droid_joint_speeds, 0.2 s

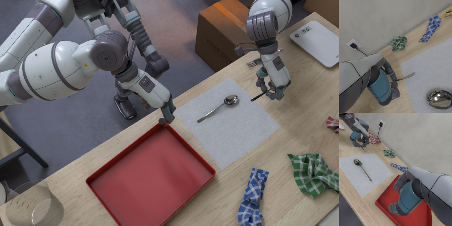R joints 113 64 -54 124 76 -84 37, 669 -234 1006, 0 0 -100, 94 34 0, 44, tips 22 26 153, 30 90 155, 6 90 154. L joints 103 43 -54 112 46 -97 59, 787 163 907, 0 0 -100, -99 -11 0, 0, tips 24 -46 133, 28 -67 136, 8 -55 81. Torso joints 277. Base. Camera 1069 -467 1790, -41 29 -87, 58 82 0

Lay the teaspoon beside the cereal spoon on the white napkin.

[-0.01, 0.00, -0.01, 0.00, -0.01, 0.01, 0.00, 0.63, 0.000, 0.000, 0.000, 0.000, 0.000, 0.000, 0.000, 0.000, 0.000, 0.04, -0.19, -0.11, 0.16, -0.09, -0.23, 0.32, 1.00, 0.000, 0.000, 0.000, 0.000, 0.000, 0.000, 0.000, 0.000, 0.000, 0.008, 0.000, 0.000, 0.00]
